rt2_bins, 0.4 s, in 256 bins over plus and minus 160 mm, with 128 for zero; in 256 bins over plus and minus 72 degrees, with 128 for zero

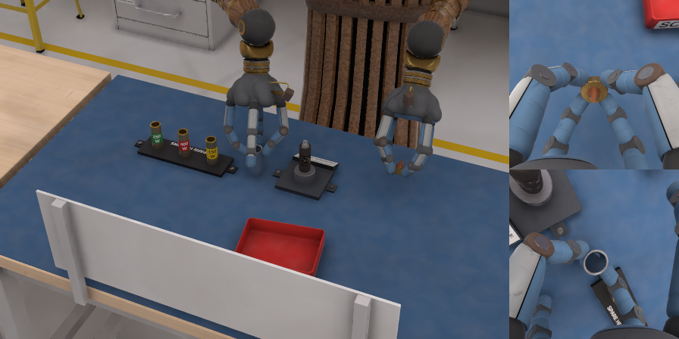R 639 -125 70, 43 9 -90, 21 -98 0, 26, tips 0 -23 177, 116 0 177, -1 23 177, -117 0 177. L 675 212 116, 63 -3 -77, 52 -72 46, 27, tips 0 24 178, 24 1 178, 0 -23 177, -23 0 178. Camera 2093 344 1307, -73 -24 -65, -29 96 -3

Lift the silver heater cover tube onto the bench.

0 128 128 128 128 128 128 218 128 104 144 128 128 128 126 160 151 127 128 127 128 128 128 128 128 128 239 128 128 128 128 128 128 128 128 128 128 128 128
